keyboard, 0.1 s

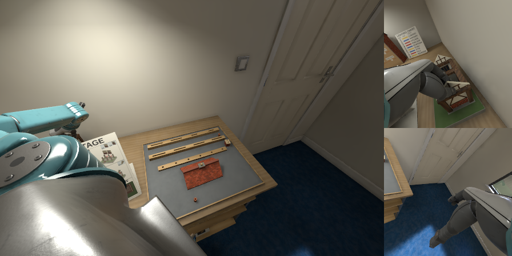R 407 310 59, 0 100 0, 68 0 73, 96, tips 15 -12 123, 21 106 124, 4 106 125. L -604 471 461, -19 93 30, 92 6 39, 1, tips 16 -38 124, 21 -53 126, 4 -54 125. Base. Head 43 41. Camera 618, 0 66 75, 100 0 0

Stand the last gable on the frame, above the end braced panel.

L> z2 thumb 0 1 0 index 0 -2 0 middle 0 -2 0
